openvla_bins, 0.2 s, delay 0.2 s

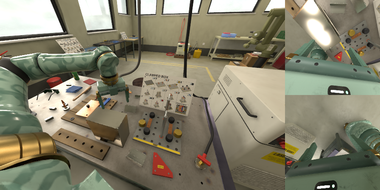R 505 400 61, -1 80 60, -85 31 -43, 110. L -134 38 474, 0 80 60, 92 -24 32, 110. Base. Head 33 37. Camera 608, 0 -80 -60

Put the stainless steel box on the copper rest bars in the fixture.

128 128 128 128 128 128 255 114 134 130 128 88 97 255 128 128 128 128 128
